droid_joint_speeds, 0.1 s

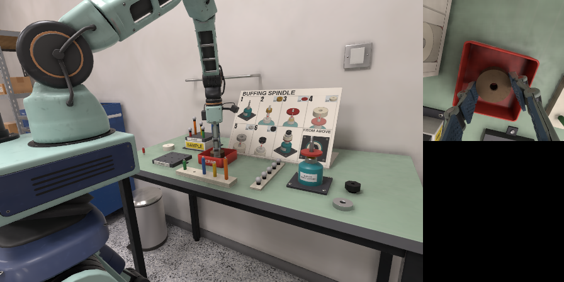R joints 13 53 30 96 -38 41 -91, 548 78 49, 1 0 -100, -80 -60 -1, 56. Torso joints 379. Base. Camera -117 -495 328, 72 65 -26, 65 -75 -7

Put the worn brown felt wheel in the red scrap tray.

[-0.03, 0.10, -0.05, -0.04, -0.04, -0.05, 0.02, 0.66, 0.000, 0.000, 0.000, 0.00]
